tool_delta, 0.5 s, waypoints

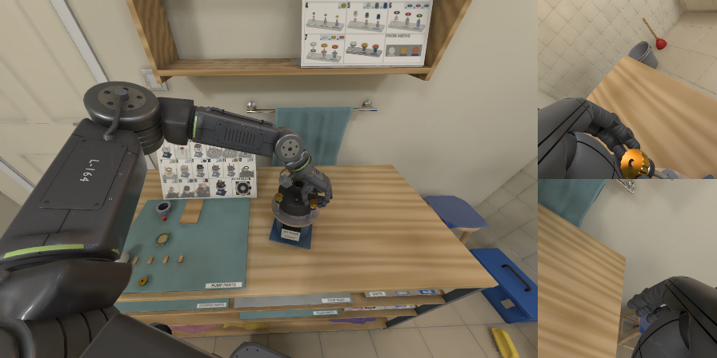R 478 234 146, 0 100 0, 31 0 95, 81, tips 13 -10 103, 18 89 104, 3 90 105, -11 90 102, -24 88 86. L 128 393 336, -2 100 1, -99 -2 12, 23, tips 14 -21 103, 20 -56 105, 5 -57 105, -8 -34 47, -19 -34 43. Base. Head 18 42. Camera 617, 0 67 74, 100 0 0

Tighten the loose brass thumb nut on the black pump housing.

R499500500 L501500498502501453499t500499501i500500500m500500500r500500500l500500500 B500500500
